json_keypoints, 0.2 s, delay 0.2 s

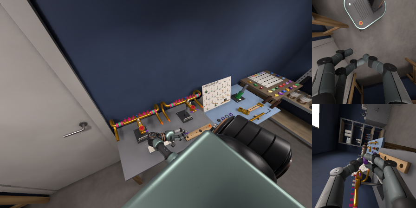R 267 -430 1009, -41 -91 -7, -21 17 -96, 1, tips 0 -10 145, 12 9 147, -12 8 146. L 192 266 944, -2 -2 -100, -81 58 0, 8, tips 0 6 144, 12 -33 146, -12 -5 145. Base. Head -38 47. Camera 113 -52 1693, 54 -41 -73, -61 -79 0
{"right": {"points": [316.4, -320.9, 1017.2, 268.8, -431.5, 1019.1, 264.5, -428.0, 998.9], "thumb": [0.0, -9.5, 145.0], "index": [11.5, 8.6, 146.6], "middle": [-11.5, 8.4, 146.0]}, "left": {"points": [194.0, 268.6, 1063.8, 180.8, 274.6, 943.9, 203.4, 258.3, 943.8], "thumb": [0.0, 5.8, 143.8], "index": [11.5, -33.4, 146.5], "middle": [-11.5, -5.0, 144.8]}, "base": [0.0, 0.0, 0.000], "head": [-0.658, 0.822]}

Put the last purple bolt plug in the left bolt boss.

{"right": {"points": [316.8, -319.2, 1017.9, 269.1, -429.7, 1019.4, 265.0, -426.4, 1000.1], "thumb": [0.0, -6.4, 143.7], "index": [11.5, 7.2, 146.5], "middle": [-11.5, 5.0, 144.9]}, "left": {"points": [194.4, 269.9, 1063.2, 181.6, 275.6, 943.3, 203.5, 259.9, 943.2], "thumb": [0.0, 5.3, 143.6], "index": [11.5, -33.0, 146.4], "middle": [-11.5, -4.5, 144.6]}, "base": [15.1, 67.8, 0.069]}
